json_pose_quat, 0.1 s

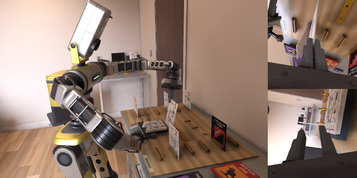R 336 45 104, 9 100 -2, 39 -5 -92, 26. L 491 138 223, -6 -49 -87, 93 28 -22, 2. Base. Camera 470 -940 604, -17 95 -27, 99 16 -5
{"right": {"position": [0.336, 0.045, 0.104], "rotation": [0.679, -0.705, -0.114, -0.170], "gripper": 0.026}, "left": {"position": [0.491, 0.138, 0.223], "rotation": [0.121, 0.555, 0.791, -0.227], "gripper": 0.002}, "base": [0.000, 0.000, 0.000]}

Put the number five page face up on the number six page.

{"right": {"position": [0.332, 0.038, 0.114], "rotation": [0.685, -0.680, -0.143, -0.219]}, "left": {"position": [0.460, 0.159, 0.226], "rotation": [0.078, 0.553, 0.775, -0.295], "gripper": 0.000}}
